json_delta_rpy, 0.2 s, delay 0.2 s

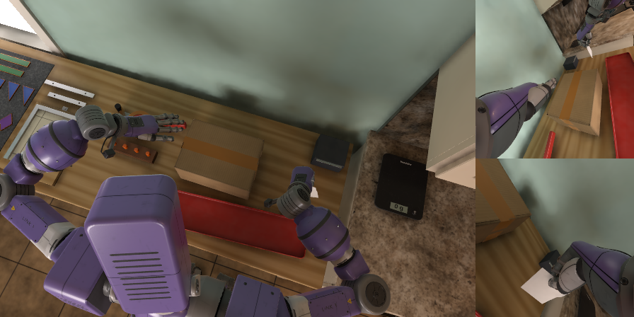R 465 -258 204, 7 -36 -93, 98 18 0, 0, tips 15 42 123, 21 54 125, 5 53 125, -13 51 120. L 425 242 297, 1 -2 -100, -70 72 -2, 28, tips 56 -103 74, 26 -141 100, 4 -153 102, -18 -145 97. Base. Camera 135 -131 1219, 33 10 -94, 32 -95 1

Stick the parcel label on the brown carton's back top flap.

{"right": {"position": {"x": -3.4, "y": 21.2, "z": 20.7}, "rotation": {"roll": 3.4, "pitch": 7.1, "yaw": 8.9}}, "left": {"position": {"x": -1.5, "y": -2.3, "z": -12.0}, "rotation": {"roll": -0.4, "pitch": -0.2, "yaw": -2.0}, "grip": 0.29, "index": {"index_x": 1.0, "index_y": -3.1, "index_z": -3.2}}}
